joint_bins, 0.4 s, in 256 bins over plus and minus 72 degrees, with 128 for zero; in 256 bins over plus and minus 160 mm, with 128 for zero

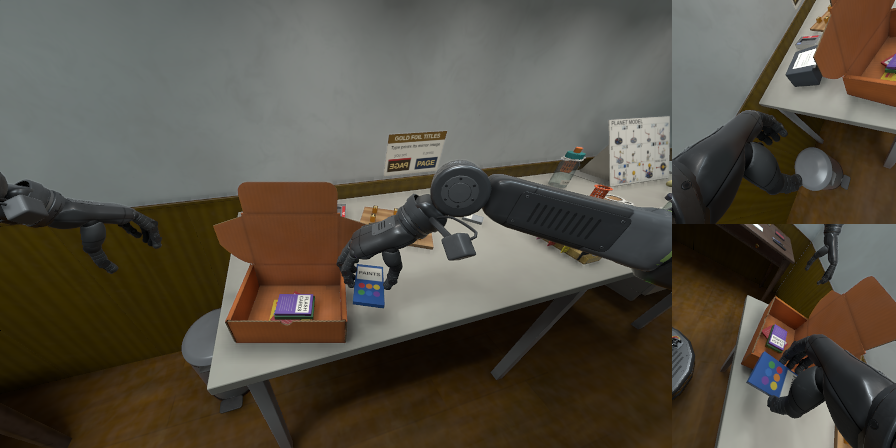R joints 114 43 -89 106 114 -61 -20, 465 -62 122, 0 1 -100, 16 99 1, 50, tips 15 11 124, 21 76 125, 4 77 126, -13 75 121, -27 73 109. L joints 101 76 -68 95 95 -75 -4, 522 404 143, 0 0 -100, -91 41 0, 64, tips 15 -7 124, 21 -86 126, 4 -86 125, -13 -87 122, -26 -82 111. Torso joints 170. Base. Camera 180 0 448, 82 -1 -57, -1 -100 0

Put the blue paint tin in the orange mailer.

139 111 118 133 102 139 186 94 128 128 128 128 128 128 128 128 128 129 129 128 128 128 128 128 128 128 128 128 128 128 170 128 128 128 128 128 128 128 128 128 128 128 128 128 128 128 128 128 128 128
